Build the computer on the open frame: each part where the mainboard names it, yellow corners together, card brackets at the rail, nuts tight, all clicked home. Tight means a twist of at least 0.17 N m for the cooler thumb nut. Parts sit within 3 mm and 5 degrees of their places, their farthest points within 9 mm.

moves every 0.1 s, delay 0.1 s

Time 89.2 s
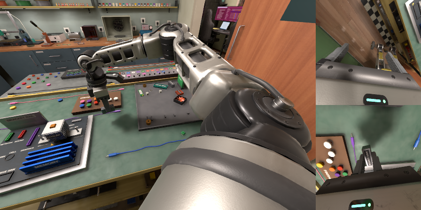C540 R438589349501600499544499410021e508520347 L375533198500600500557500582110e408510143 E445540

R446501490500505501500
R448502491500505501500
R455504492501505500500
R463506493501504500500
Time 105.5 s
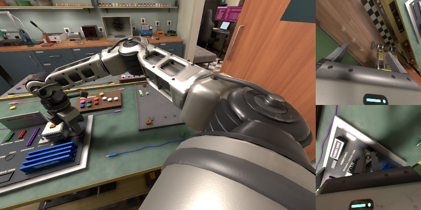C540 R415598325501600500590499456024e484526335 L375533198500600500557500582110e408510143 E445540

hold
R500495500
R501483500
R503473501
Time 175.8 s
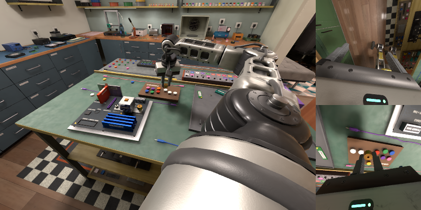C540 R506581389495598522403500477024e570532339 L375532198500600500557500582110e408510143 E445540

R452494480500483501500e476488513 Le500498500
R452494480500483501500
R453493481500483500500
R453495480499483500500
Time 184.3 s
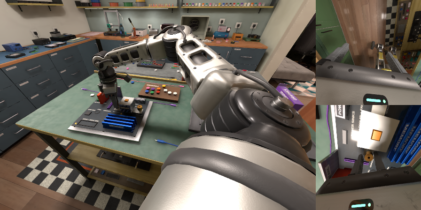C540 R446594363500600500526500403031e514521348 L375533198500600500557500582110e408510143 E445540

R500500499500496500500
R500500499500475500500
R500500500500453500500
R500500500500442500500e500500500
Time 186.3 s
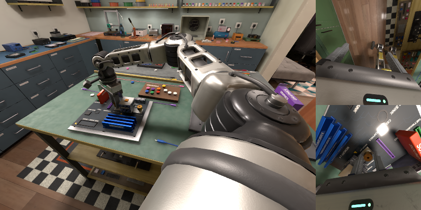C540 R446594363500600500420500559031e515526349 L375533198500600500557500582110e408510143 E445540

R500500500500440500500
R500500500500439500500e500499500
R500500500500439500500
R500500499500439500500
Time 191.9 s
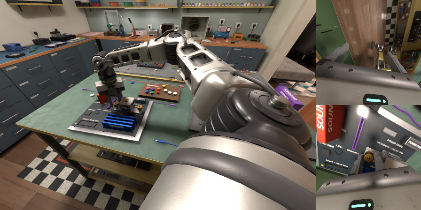C540 R445594363500600500585500553031e515524349 L375533198500600500557500582110e408510143 E445540

R500500500500439500500
R500500500500440500500e500500500
R500500500500440500500
R500500500500439500500
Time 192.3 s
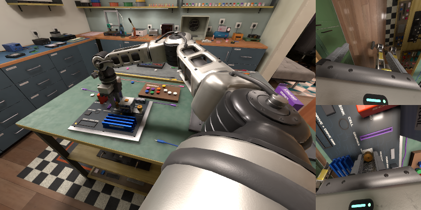C540 R446594363500600500512500599031e515525349 L375533198500600500557500582110e408510143 E445540

R500500500500439500500
R500500500500439500500
R500500500500440500500e500500500
R500500500500440500500
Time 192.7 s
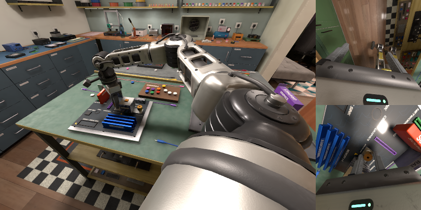C540 R446594363500600500430500571031e515526349 L375533198500600500557500582110e408510143 E445540

R499500500500439500500
R500500500500439500500
R500500500500439500500
R500500500500439500500e500499500
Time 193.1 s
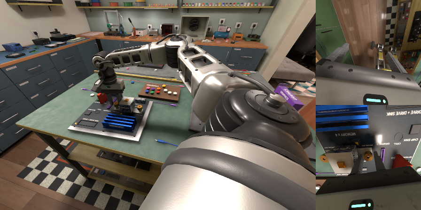C540 R446594363500600500401500490031e516527349 L375533198500600500557500582110e408510143 E445540

R500500500500444500500
R500500500500464500500
R500501500500486499486
R500500500
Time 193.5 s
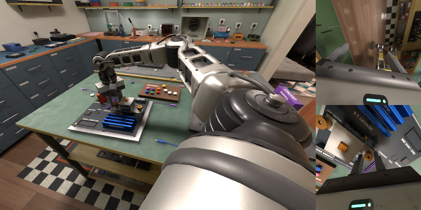C540 R446594363500600500427500431028e516527349 L375533198500600500557500582110e408510143 E445540

R500500500500501500500
hold
R500500500500505500500
R500500500500525500490
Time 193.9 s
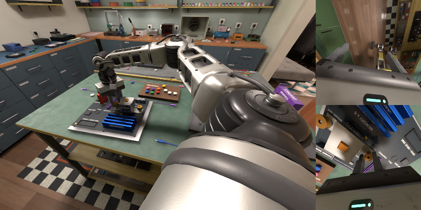C540 R446594363500600500427500432023e516527349 L375533198500600500557500582110e408510143 E445540

R500500500500547500500
R500500500500558500500
R500500500500560500500e498497500
R500500500500561500500
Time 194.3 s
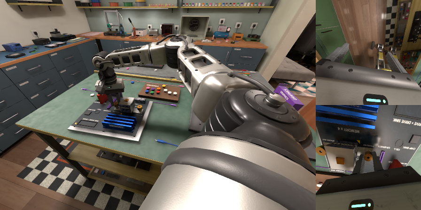C540 R446594363500600500400500493023e516527349 L375533198500600500557500582110e408510143 E445540

R500500500500561500500
R500500500500561500500
R500500500500560500500e500495499
R500500500500560500500
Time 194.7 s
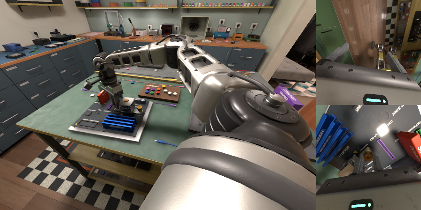C540 R446595363500600500432500573023e515527349 L375533198500600500557500582110e408510143 E445540

R499500500500561500500
R499500500500561500500
R499500500500561500500
R499500501500561500500
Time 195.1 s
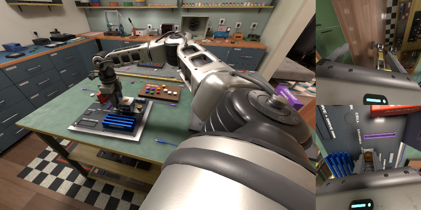C540 R446594363500600500514500599023e515525349 L375532198500600500557500582110e408510143 E445540

R499500501500560500500e499494499
R499500501500560500500
R499500501500561500500
R500500501500561500500
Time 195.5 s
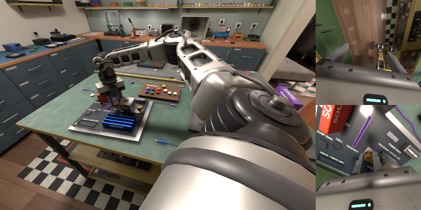C540 R446594363500600500586500552023e515524349 L375533198500600500557500582110e408510143 E445540

R500500501500561500500
R500500501500561500500
R500500501500561500500
R500500501500561500500e498494499
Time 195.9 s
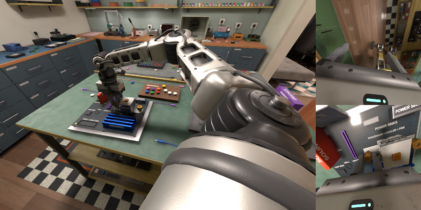C540 R446594363500600500594500465023e515523349 L375533198500600500557500582110e408510143 E445540

R500500501500561500500
R500500501500561500500
R500500501500556500500
R500500501500536500500
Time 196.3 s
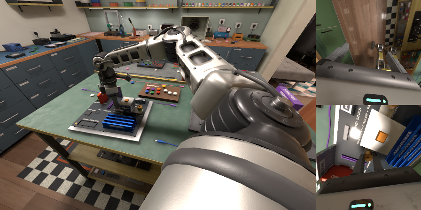C540 R446594363500600500532500405023e514522349 L375533198500600500557500582110e408510143 E445540

hold
hold
hold
R500500501500500500510
R500500501500500500507
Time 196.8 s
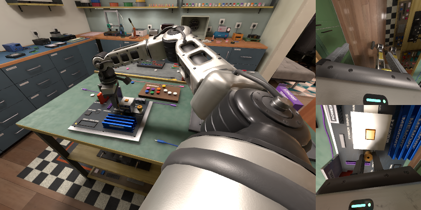C540 R446595363500600500511500401023e514521349 L375533198500600500557500582110e408510143 E445540

R500500500
hold
R500500499500486500500
R500500500500462500500
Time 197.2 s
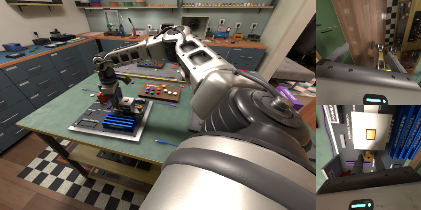C540 R446594363500600500511500401030e514521348 L375533198500600500557500582110e408510143 E445540

R500500500500446500500
R501500500500441500500e501500500
R501500500500439500500
R500500500500439500500
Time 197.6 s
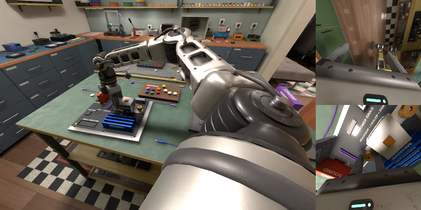C540 R446594363500600500571500430030e514522349 L375533198500600500557500582110e408510143 E445540

R500500500500440500500
R500500500500440500500
R500500500500439500500
R500500500500439500500
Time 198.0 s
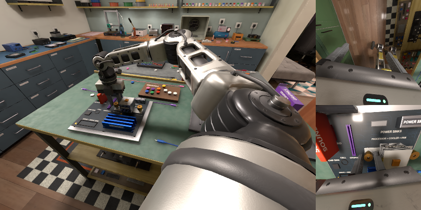C540 R446594363500600500599500512030e515524349 L375533198500600500557500582110e408510143 E445540

R500500500500439500500e500500500
R500500500500439500500
R500500500500440500500
R500500500500440500500
